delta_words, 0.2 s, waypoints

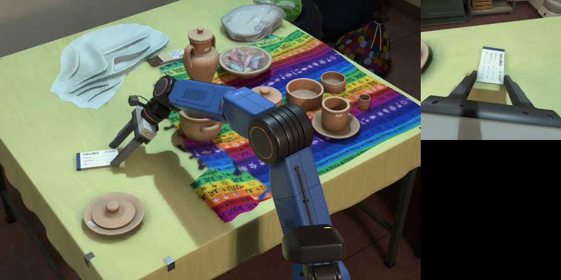R -307 1307 1583, -67 73 -12, -17 0 99, 77. Camera 1326, -1 62 78, 100 1 0

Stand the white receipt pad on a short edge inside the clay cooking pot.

R right 0 tipaway 0 close 8
